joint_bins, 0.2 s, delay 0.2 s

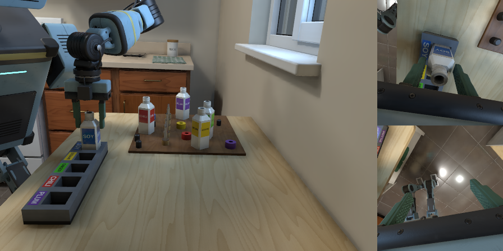R joints 153 62 -78 124 -56 112 -110, 358 -279 1041, 0 0 -100, 0 -100 0, 110. L joints -20 142 64 130 111 -71 32, 384 146 884, -1 -1 -100, 76 65 -1, 53. Torso joints 293. Base. Camera 1062 -317 1153, -56 76 -32, 80 60 4

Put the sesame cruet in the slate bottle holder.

128 128 128 128 128 128 128 255 132 112 128 113 131 112 116 124 128 128 128 128
